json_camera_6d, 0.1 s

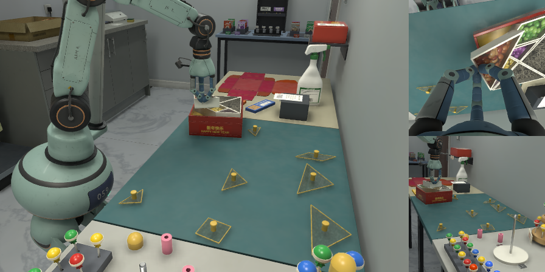R -7 -136 1138, 1 87 49, 81 -29 51, 0, tips 0 -5 146, 9 6 146, -6 4 146. Base. Camera 537, 0 -90 -44
{"arm": {"position": [-0.007, -0.136, 1.138], "rotation": [-0.586, -0.388, 0.711, 0.810, -0.292, 0.508], "gripper": 0.000, "thumb": [0.000, -0.005, 0.146], "index": [0.009, 0.006, 0.146], "middle": [-0.006, 0.004, 0.146]}, "base": [0.000, 0.000, 0.000]}

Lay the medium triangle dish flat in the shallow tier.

{"arm": {"position": [-0.019, -0.137, 1.153], "rotation": [-0.421, -0.444, 0.791, 0.907, -0.217, 0.360], "gripper": 0.001, "thumb": [0.000, 0.007, 0.139], "index": [-0.006, -0.004, 0.136], "middle": [0.008, -0.005, 0.136]}, "base": [0.000, 0.000, 0.000]}
